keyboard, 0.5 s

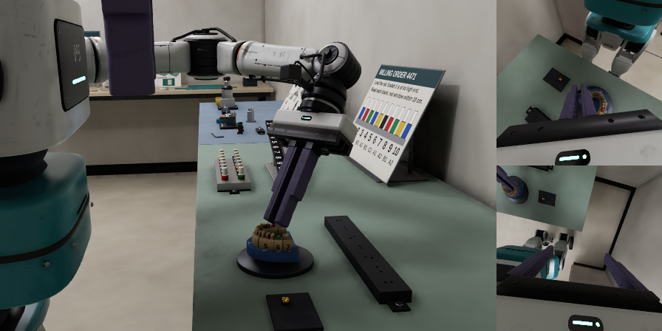R -78 13 352, 0 100 0, 17 0 -98, 128. L 40 243 691, -39 81 -43, -73 1 68, 10. Base. Camera 336, 0 23 97, 100 2 0

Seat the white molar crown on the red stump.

L> a5 f1 w60 e25 x9
